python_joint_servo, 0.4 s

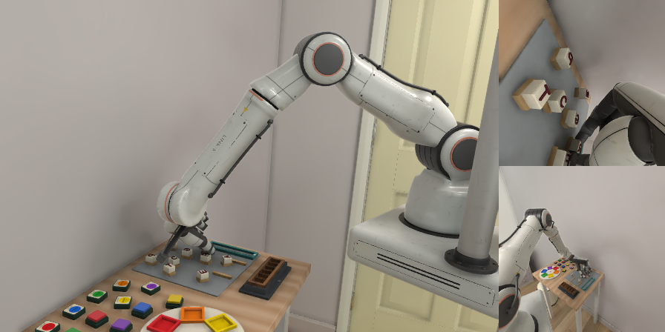R joints -51 54 90 139 -79 -76, 551 281 831, -3 -72 -70, 100 -4 0, 4, tips 22 48 176, 22 86 178, 9 62 98, -14 57 87, -30 57 79. Torso joints 577. Base. Camera -256 968 1326, 67 -70 -24, -71 -70 6
arm.servo_j([-0.893, 0.950, 1.569, 2.420, -1.376, -1.334])
arm.gripper.move(0.004)
arm.move_thumb(0.022, 0.048, 0.176)
arm.move_index(0.022, 0.086, 0.178)
arm.move_middle(0.009, 0.062, 0.098)
arm.move_ring(-0.014, 0.057, 0.087)
arm.move_little(-0.030, 0.057, 0.079)
torso.move(0.577)
base.move(0.000, 0.000, 0.000)

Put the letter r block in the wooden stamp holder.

arm.servo_j([-0.893, 0.935, 1.576, 2.425, -1.381, -1.342])
arm.gripper.move(0.000)
arm.move_thumb(0.022, 0.055, 0.174)
arm.move_index(0.023, 0.080, 0.176)
arm.move_middle(0.009, 0.062, 0.092)
arm.move_ring(-0.014, 0.058, 0.082)
arm.move_little(-0.030, 0.058, 0.074)
